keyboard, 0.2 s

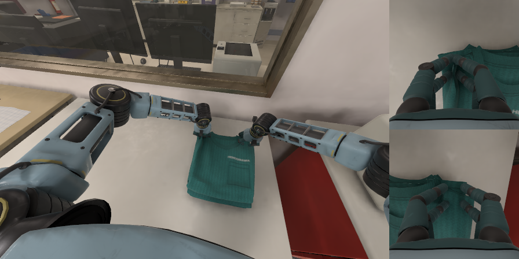R 281 579 402, 5 95 31, 98 1 -19, 22, tips 19 -19 131, 19 19 131, -19 19 131, -19 -17 130. L 44 567 447, 6 95 31, 98 0 -19, 0, tips 18 3 130, 19 -6 132, -19 -9 130, -19 9 130. Base. Head 15 50. Camera 661, 0 77 64, 100 0 0

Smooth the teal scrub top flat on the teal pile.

R> r2 w1 ring 0 -2 1
